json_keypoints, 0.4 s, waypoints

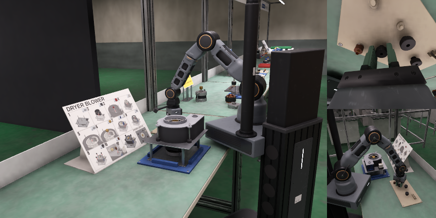R 423 221 33, 0 0 -100, 97 -23 0, 27. Base. Camera -864 1072 550, 82 -50 -26, -53 -85 -3
{"arm": {"points": [423.1, 221.0, 153.3, 400.6, 226.6, 33.2, 446.2, 216.0, 33.3]}, "base": [0.0, 0.0, 0.000]}

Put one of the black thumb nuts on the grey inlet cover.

{"arm": {"points": [394.2, 234.1, 261.1, 384.0, 234.0, 141.1, 404.0, 234.2, 141.1]}}
